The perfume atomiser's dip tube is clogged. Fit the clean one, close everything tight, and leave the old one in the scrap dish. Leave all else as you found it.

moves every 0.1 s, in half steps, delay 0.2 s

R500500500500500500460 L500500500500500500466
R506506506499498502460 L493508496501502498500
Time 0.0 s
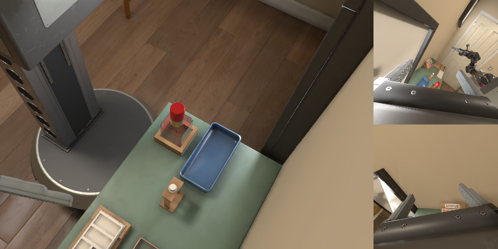C562 R472596264597517484481513403110e364629267 L551596383476509403407470520110e558634493

R512518514498494503460 L483524490506504494500
R526538530497486505460 L468548479512510488500
R541560545495480509472 L452570467515514483500
R549572555491474511500 L443586459517518480500
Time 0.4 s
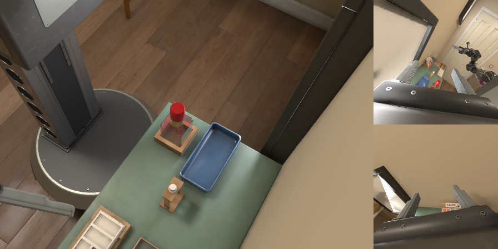C562 R475600267597519488486512402067e364630267 L547601381473514405406473522076e558635491

R550576560490472513500 L439594459521518477500
R549574566492470514500 L439594461521518477500
R545572569492468514500 L438592463521518477500
R539568572491468515500 L439592461521518477500
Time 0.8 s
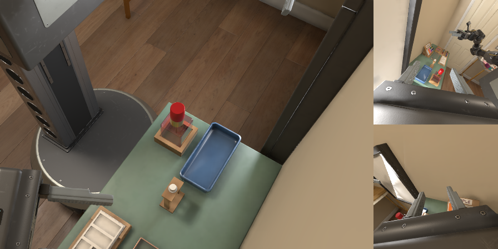C562 R485615280596527505504505400054e367629265 L535619372465531411406484531076e560637481

R534560572489466514500 L440592460521518477500
R530554571489466514500 L440592460521518477500
R523548570491466515500 L439592461520518479500e506496427
R516542570491468515500 L442590461518516481500e504494430
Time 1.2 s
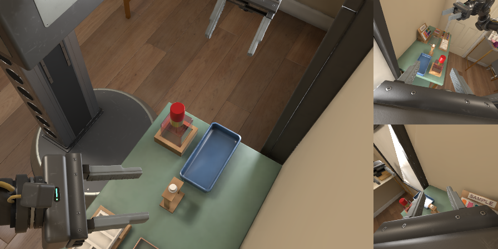C562 R492628295589538525527500404054e377629261 L522639364461549422409494542076e562640466

R512536573491468515500 L446590458517514482500e503492429
R508532572491466515500 L450588451513512487500e492510428
R506528569491466515500 L456584446508506491500e478536431
R503526569489468514500e583498494 L460576446
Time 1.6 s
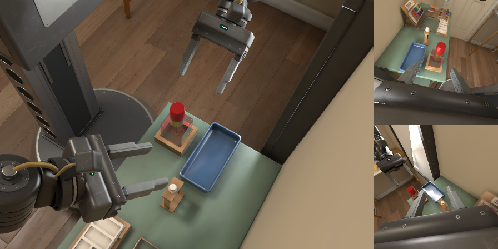C562 R495635308579548539546498411054e390632259 L512655356460561432414499550076e562639455

R503526569489468514500e575480491 L465564449501500498500
R504526572491468515500e571470491 L476544462
R504530572491466515500e579466496 L486526477
R513540575492470514500e589486507 L496510488
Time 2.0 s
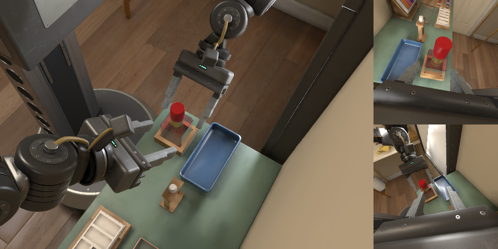C562 R496641322562559552565497424054e407632258 L504670345460565435415500552076e557647442

R524552577494478510500e590504517 L498504496
R532554568496488507500e576510517
R530548551e556522519
R523534532
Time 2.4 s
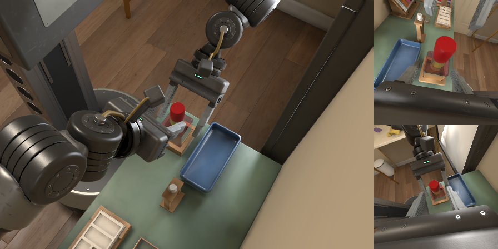C562 R499651337546566559579500438054e424629259 L503673343460564435415500552076e555650439

R512520519
R507510509 L500500500
hold
R500500500
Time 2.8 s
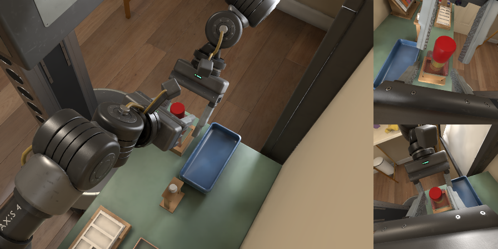C562 R504657344545567559579500439054e434633262 L503673343460564435415500552076e555650439

hold
hold
R500496500501498498486 L501500498500500500486
R501494498501498498463 L503500499500500500465
hold
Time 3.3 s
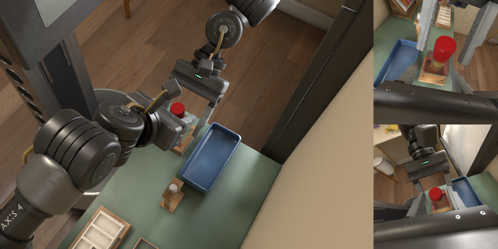C562 R504657344545567559579500439054e434633262 L503673343460564435415500552076e555650439

hold
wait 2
R499496502
R499490502
R499474502
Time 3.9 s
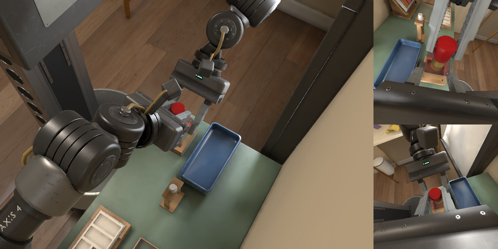C562 R504656343545566559579500439028e433633262 L503673343460564435415500552052e555650439

R498462496
R485456479
R469460458 L500498500500500500524
R452482436
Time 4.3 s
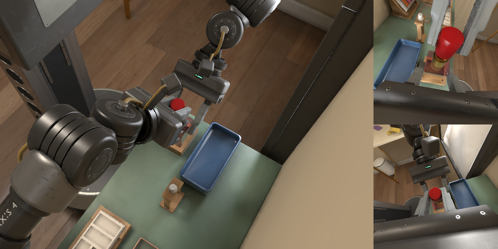C562 R503651343545566559580500439028e433628261 L503673343460564435415500552052e555650439

R441506420
R437528418500500500500
R441544423 L498498499
R458568442 L500484500
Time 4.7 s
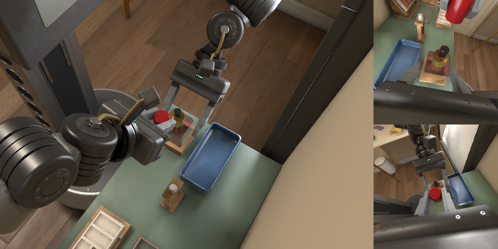C562 R493649329546566559579500439028e411625256 L503672343460564435415500552076e555650439

R471590462 L500466500500502500500
R485604482 L499452502500508496500
R495604492 L499450502502516489500
R498586499 L497464501502526485500e523428469
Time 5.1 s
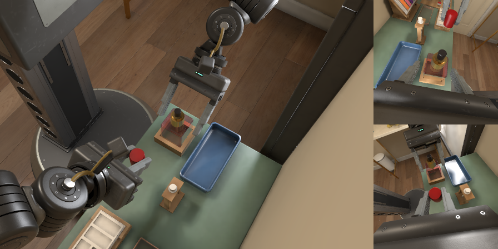C562 R485664318545566559580500439028e395630258 L503668343460564435415500553076e557645437

R500560500 L496484500504532481500e518430469
R500534500 L497494501502534480500e510442468
R500516500 L497496501502534480500e507442469
R499506502 L497498501502532480500e508436472
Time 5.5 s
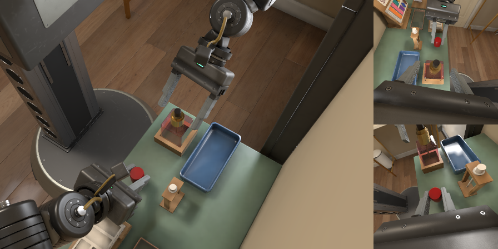C562 R484679318545566559579500439028e394636260 L502662343457569443425507566076e560634432

L497498501502532480500
L497500501503534479500e501432468
L499500502505534480500
L499498502504532481500
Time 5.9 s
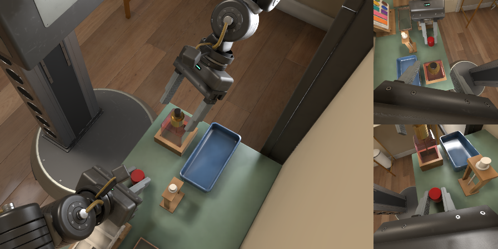C562 R484681318546566559579500439028e393637260 L502662343455578456447516583076e561619424

L499500502502532480500e491440464
L500500500502534480500e490430466
Re504492498 L500500500502534480500
L499500502502534480500
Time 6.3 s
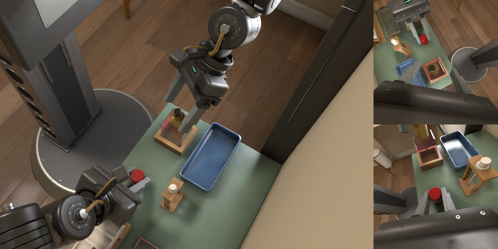C562 R484681318546566559579500439028e393637260 L502661343458585469471520594076e559606417

L500500500503532479500e478444463
L502500501503532479500e471438462
L500500500503534479500
L501500498502534480500e468448464
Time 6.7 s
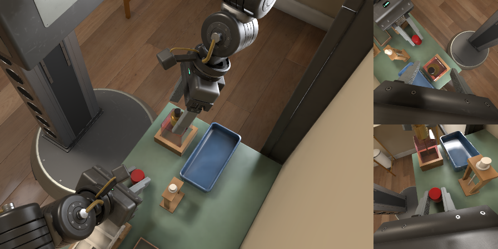C562 R484681318546566559579500439028e393635260 L501662343464591480497520598076e555595410

L503500499502532480500e462438466
L503498499502532480500
L503498499502532480500
L503500499503532479500
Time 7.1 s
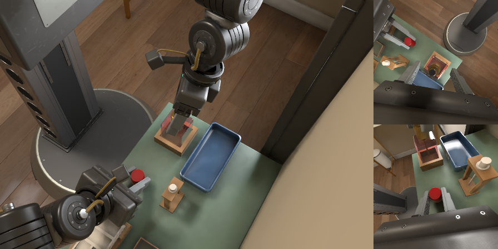C562 R484681318546566559579500439028e393635260 L502662343474596489524517596076e548584403

L501500498503534479470e457458467
L501500498502534480500
L503500499502532480500
L504504498504532481500
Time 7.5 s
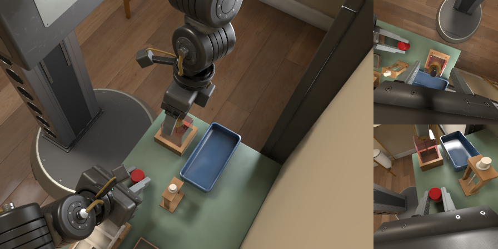C562 R484681318546566559579500439028e393635260 L502662343485599496545511589075e542578398

L504506498504530481500
L501508498502518489500
L500510500500506496500
hold
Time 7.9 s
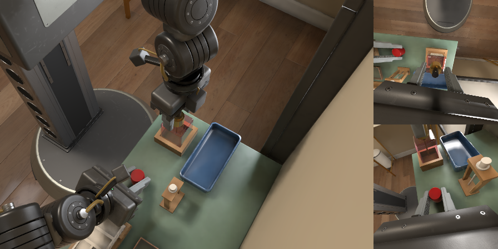C562 R484681318546566559579500439028e393635260 L503663342499600500567500575046e533573392

hold
hold
R500502500500500500518
hold
L503500499
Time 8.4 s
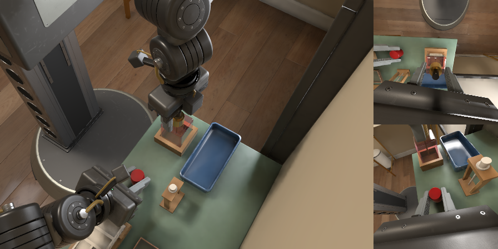C562 R484681318546566559579500439028e393635260 L503664342500600500567500574046e533573391

R502500501
L500500500
hold
hold
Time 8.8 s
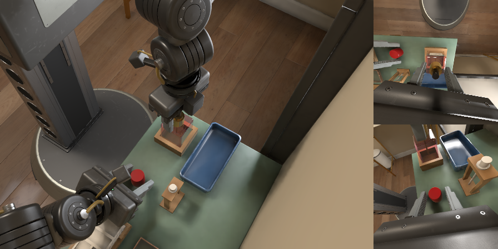C562 R485681318545567559579500439046e394636260 L503664342500600500567500574046e533573391

R500500500 L500500500500500500470
hold
hold
hold
hold
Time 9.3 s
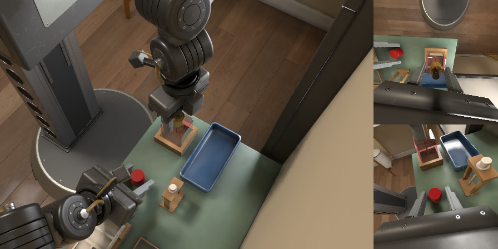C562 R485681318545566559579500439046e394636260 L503664342500600500567500574034e533573391

hold
R500498500 L500500500500492500500
R500486500 L500500500500454500500e495486501
R500470500 L500500500498412499500
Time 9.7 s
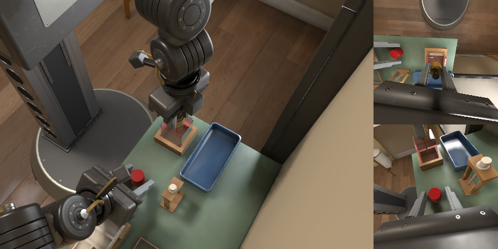C562 R485681318545567559579500439046e394636260 L503664342500600500567500574027e533573391

R500444500 L502500501498388499500
R500426500 L502500501500384500500e501508498
R500416500 L502500501500382500500e497500498
R501416503 L500500500501384498500e498500499
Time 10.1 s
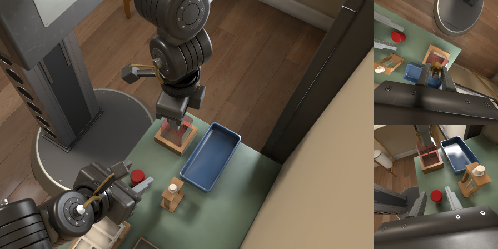C562 R484673318546567559579500439046e394631258 L503664342500600500511500599027e533573391

R502434501 L500500500501384498500e498498499
R502458501 L500500500500384500500
R500480500 L500500500500384500500e497494501
R500492500 L500500500500384500500
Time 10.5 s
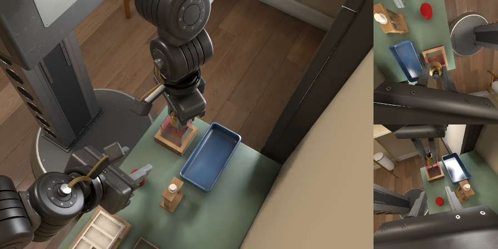C562 R484659318546567559579500439046e396626256 L503664342500600501442499581027e533573391

L500500500501384498500e498498499
L500500500501384498500e498500499
L503500499501384498500e498500499
L502500501500384500500e500500500
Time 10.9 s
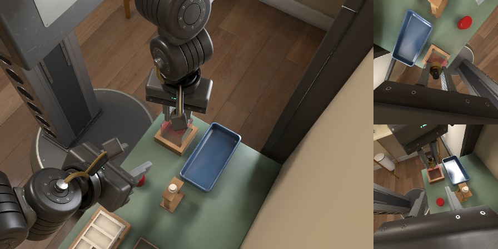C562 R484656318545567559579500439046e396624256 L503664342500600501400500501027e533573391

L502500501500384500500
L500500500501384498500e497498498
L500500500501384498500e497498498
L500500500501384498500e497494501
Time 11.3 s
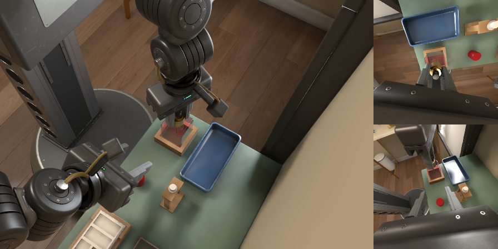C562 R484656318545567559579500439046e396624256 L503663342499600500432500427027e533574391

L500500500500384500500e500500500
L502500501500384500500e500502500
L502500501500384500500e498498499
L502500501500382500500
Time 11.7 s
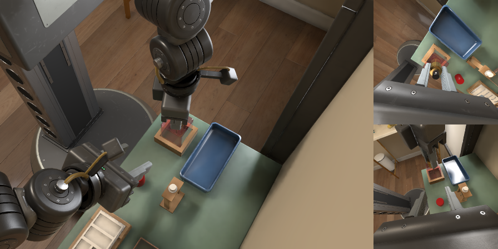C562 R484656318545566559579500439046e396625256 L503663342500600500508500400027e533574391

L502500501500382500500e498498499
L502500501500384500500e498498499
L502500501500384500500e497494501
L502500501500392500514e498498499
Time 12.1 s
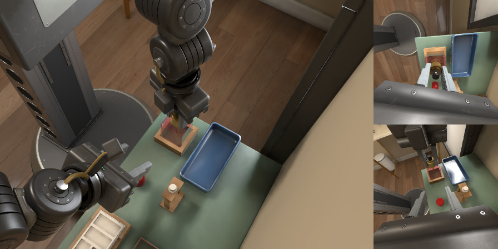C562 R484656318545567559579500439046e396624256 L503663342500600500580500440027e533574391

L502500501500430500510
L500500500500472500500
hold
hold
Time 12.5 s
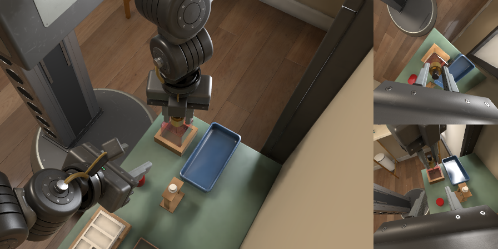C562 R484656318545566559579500439046e396624256 L503663342500600500600500497041e533574391

L499500502
hold
hold
L500500500500508500500
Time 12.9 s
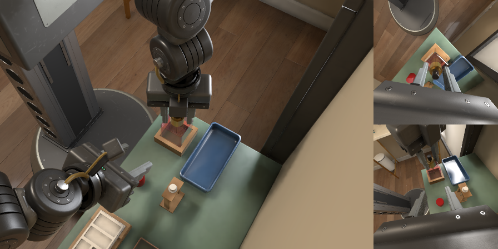C562 R484656318545566559579500439046e396624256 L503663342500600500600500498037e533574391

L500500500500546500500
L500500500500586500500e489476503
L500500500500608500500
L500498500500612500500
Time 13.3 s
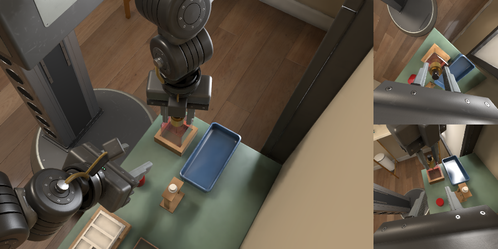C562 R485656318545567559579500439046e396624256 L503664342500600500597500477037e532572392

L499498502500614500500
L499500502500616500500
L502500501500614500500e481472500
L500500500500614500500
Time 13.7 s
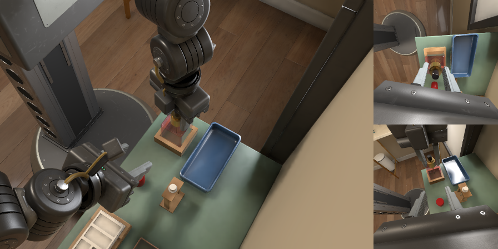C562 R484656318545567559579500439046e396624256 L503663342500600500550500413037e529567392

L500498500500614500500
L500500500500612500500
L502500501500612500500e477474500
L500500500500614500500
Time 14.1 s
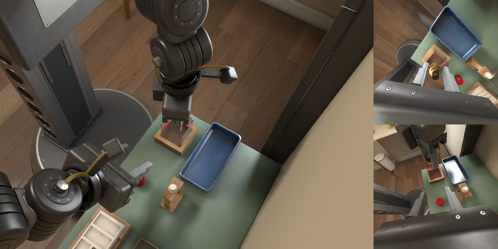C562 R484656318545567559579500439046e396624256 L503663342500600500481500402037e526563392

L499498502500614500500e490488501
L499498502499612502500
L502500501499614502500e502500501
L502500501500614500500
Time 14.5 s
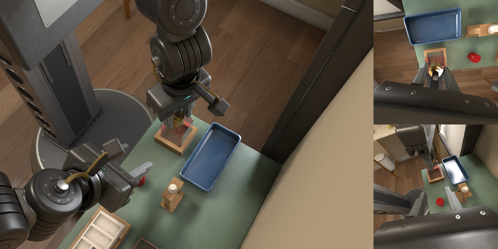C562 R484656318545566559579500439046e396625256 L502663342500600501410501456037e522558392

L500500500500614500500e501502498
L500500500500614500500e503504499
L500500500500612500500e504506500
L500500500500614500500
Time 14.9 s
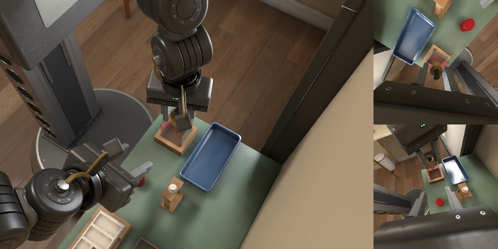C562 R484656318545566559579500439046e396624256 L503663342500600500406500535037e522558391

L500500500500614500500e500500500
L500500500500614500500e503500499
L500500500500612500500e504502500
L500500500500614500500
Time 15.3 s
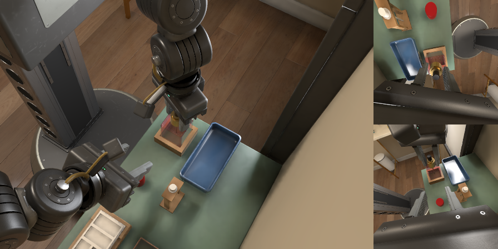C562 R484656318545567559579500439046e396624256 L503663342501600500462500592037e522558391

L499500502502614501500
L500498500500606500500
L500498500500568500500
L502498501500526500500
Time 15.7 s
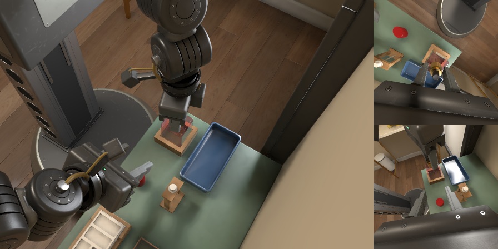C562 R485656318545567559579500439046e396624256 L503664342500600500541500591037e519556391

hold
L502500501500500500480
hold
hold
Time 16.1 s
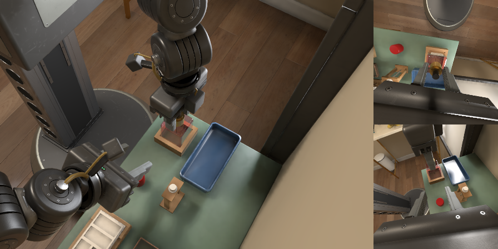C562 R485656318545567559579500439046e396624256 L503663342500600500559500581037e519555391

hold
hold
hold
hold
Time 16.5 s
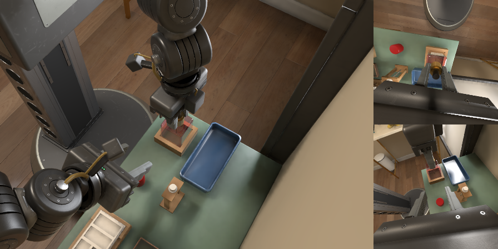C562 R484656318545567559579500439046e396624256 L503663342500600500559500581027e518555391

hold
L500500500500454500500
L500500500500408500500
L500500500499386502500
L500500500498386499500
L500500500498384499500
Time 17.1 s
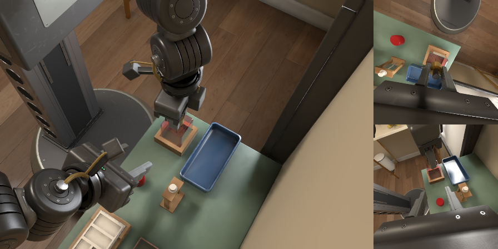C562 R484656318545567559579500439046e396624256 L503663342500600500521499598027e522558391

L500500500498384499500
L500500500498386499500
L500500500498386499500
L501500498498386499500e516520500
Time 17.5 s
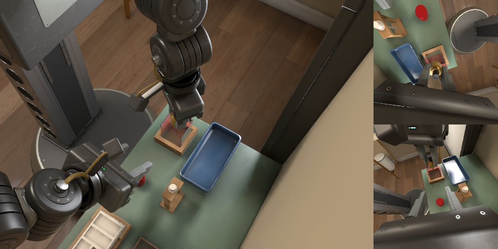C562 R484656318545567559579500439046e396624256 L503663342501600500442500581027e527563392

L501500498498384499500
L501500498498384499500
L501500498498384499500
L501502498498386499500
